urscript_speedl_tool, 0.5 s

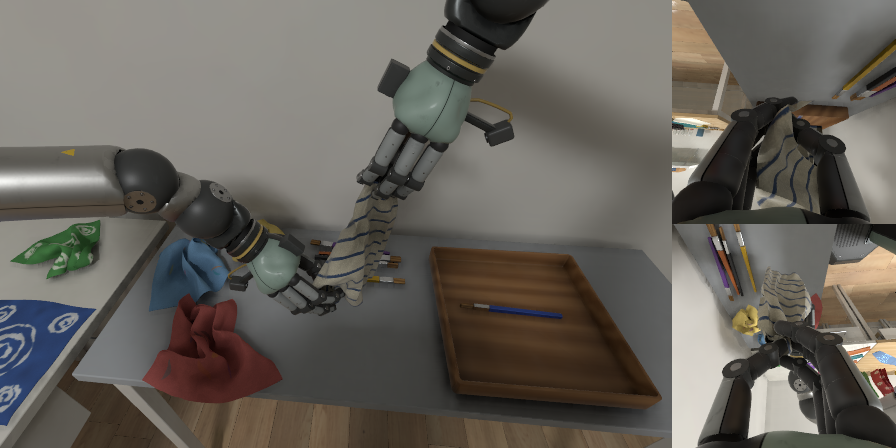R 57 232 351, -38 92 4, -9 0 -100, 0, tips 0 -4 143, 23 -1 144, 0 12 148, -23 -1 144. L -14 437 322, 68 73 -7, 10 0 100, 0, tips 0 5 145, 23 6 144, 0 -10 150, -23 5 144. Base. Camera 552, 0 65 76, 100 0 0

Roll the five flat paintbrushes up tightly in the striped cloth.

speedl(in_tool([0.105, 0.003, 0.045, -0.01, -0.26, 0.01]), a=5) # right
rq_move(254) # right
set_thumb([0.000, 0.000, 0.000]) # right
set_index([0.000, 0.000, 0.000]) # right
set_middle([0.000, 0.000, 0.000]) # right
set_ring([0.000, 0.000, 0.000]) # right
speedl(in_tool([-0.025, 0.015, -0.172, 0.00, 0.17, -0.02]), a=5) # left
rq_move(255) # left
set_thumb([0.000, 0.000, 0.000]) # left
set_index([0.000, 0.000, 0.000]) # left
set_middle([0.000, 0.000, 0.000]) # left
set_ring([0.000, 0.000, 0.000]) # left
set_base([0.000, 0.000, 0.000])
